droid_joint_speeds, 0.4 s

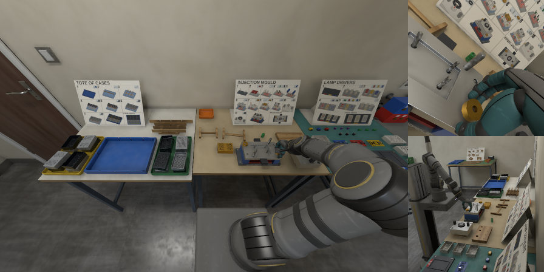R joints -93 -21 -128 120 0 14 -29, 426 -228 92, -2 0 -100, 97 -22 -2, 34, tips 13 16 104, 20 63 105, 6 63 105. Torso joints 554. Base. Head 0 48. Camera 18 158 675, 67 0 -74, 0 -100 0

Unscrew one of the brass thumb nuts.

[-0.63, 0.16, -0.52, 0.07, -1.27, -0.03, 1.88, 0.57, 0.000, 0.000, 0.000, 0.000, 0.000, 0.000, 0.000, 0.000, 0.000, 0.000, 0.000, 0.000, 0.000, 0.00, 0.00]
